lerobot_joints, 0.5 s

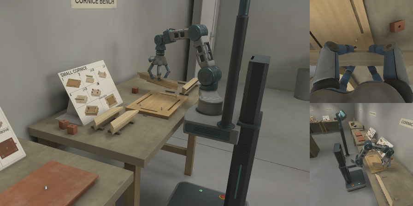R joints 71 -54 18 95 0 67 48, 490 -276 136, 1 0 -100, 42 -91 1, 63, tips 0 -41 156, 41 0 156, 0 41 156, -41 0 156. Torso joints 574. Base. Camera -207 1495 642, 35 -87 -34, -92 -39 5
{"j1.pos": 71.1, "j2.pos": -53.7, "j3.pos": 17.8, "j4.pos": 94.8, "j5.pos": 0.2, "j6.pos": 66.9, "j7.pos": 47.6, "grip.pos": 39, "thumb_x.pos": 0.0, "thumb_y.pos": -41.4, "thumb_z.pos": 155.7, "index_x.pos": 41.4, "index_y.pos": 0.0, "index_z.pos": 156.3, "middle_x.pos": 0.0, "middle_y.pos": 40.9, "middle_z.pos": 156.1, "ring_x.pos": -40.8, "ring_y.pos": 0.0, "ring_z.pos": 156.1, "t1.pos": 573.6, "forward.pos": 0.0, "left.pos": 0.0, "turn_left.pos": 0.0}

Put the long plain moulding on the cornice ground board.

{"j1.pos": 62.0, "j2.pos": -54.3, "j3.pos": 13.4, "j4.pos": 100.7, "j5.pos": 0.1, "j6.pos": 65.7, "j7.pos": 90.5, "grip.pos": 30, "thumb_x.pos": 0.0, "thumb_y.pos": -19.4, "thumb_z.pos": 147.6, "index_x.pos": 2.4, "index_y.pos": 1.0, "index_z.pos": 138.3, "middle_x.pos": -1.0, "middle_y.pos": 2.9, "middle_z.pos": 138.1, "ring_x.pos": -2.9, "ring_y.pos": 1.0, "ring_z.pos": 138.1, "t1.pos": 573.7, "forward.pos": 0.0, "left.pos": 0.0, "turn_left.pos": 0.0}
